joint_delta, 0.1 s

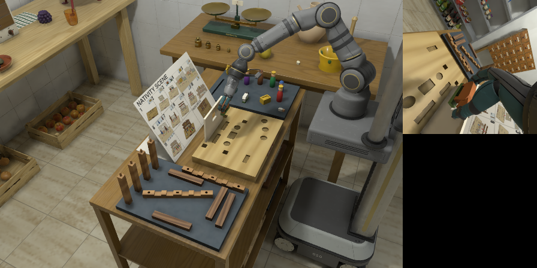R joints 17 33 45 97 15 33 -89, 502 240 185, 27 0 -96, 0 100 0, 66, tips 13 -1 105, 17 78 105, 3 79 105. Torso joints 525. Base. Camera 35 1281 1052, 37 -65 -67, -89 -45 -5

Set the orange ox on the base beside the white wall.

R398586451447458440536485t500503500i500499501m500498500 B500500500
